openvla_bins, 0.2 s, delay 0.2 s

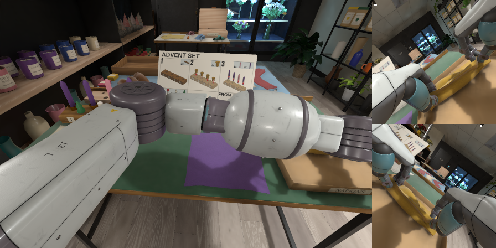R 572 75 559, 2 56 83, -11 -82 56, 0, tips 22 52 151, 31 68 153, 6 66 153. L 388 68 577, 2 58 82, -24 79 -56, 0, tips 21 -52 151, 29 -70 154, 7 -67 152. Base. Head 4 37. Camera 446, 0 -80 -60

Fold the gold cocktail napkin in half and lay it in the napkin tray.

128 133 127 131 127 127 0 128 128 128 128 128 128 128 128 128 128 133 127 132 128 128 0 128 128 128 128 128 128 128 128 128 128 128 128 128 128
